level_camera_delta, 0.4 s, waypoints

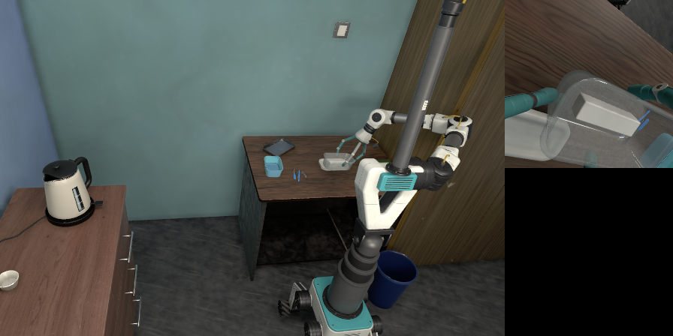R 612 1082 1587, -37 93 -7, -91 -38 -16, 87, tips 0 -45 200, 45 27 200, -44 28 200. Base. Camera 1213, 6 60 80, 99 -10 0

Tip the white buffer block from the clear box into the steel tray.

R496499499500500499485t500520497i479487498m520487498 B548595526
